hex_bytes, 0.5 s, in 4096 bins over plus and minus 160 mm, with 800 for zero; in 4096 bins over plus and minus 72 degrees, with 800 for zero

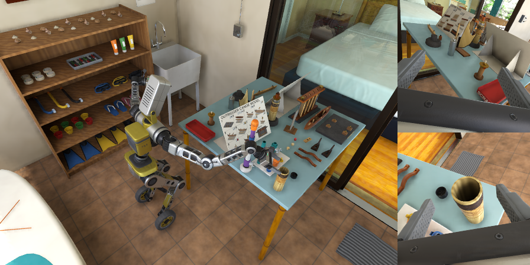R 459 1101 915, 81 56 -15, -18 0 -98, 93. L -284 1015 1680, 100 7 4, 4 -6 -100, 110. Base. Camera 2211, 0 68 74, 100 0 0

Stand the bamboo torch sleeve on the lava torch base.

7568299F47FF7FC7FF405800800800800800800000800800800
